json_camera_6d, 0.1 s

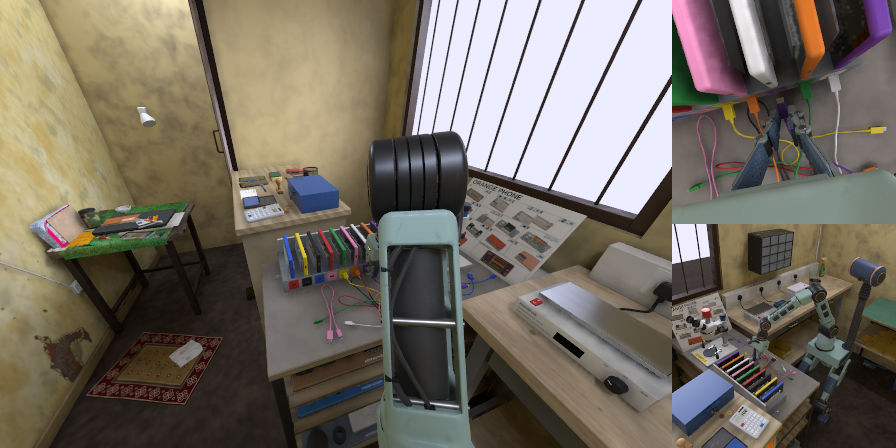R 130 170 783, -9 70 71, 95 -15 27, 15. Base. Camera 1391, 0 -88 -48
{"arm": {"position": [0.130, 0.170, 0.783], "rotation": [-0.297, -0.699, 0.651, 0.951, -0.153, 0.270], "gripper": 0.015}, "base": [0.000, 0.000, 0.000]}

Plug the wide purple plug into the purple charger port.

{"arm": {"position": [0.129, 0.169, 0.783], "rotation": [-0.297, -0.698, 0.651, 0.951, -0.153, 0.270], "gripper": 0.000}, "base": [0.000, 0.000, 0.000]}
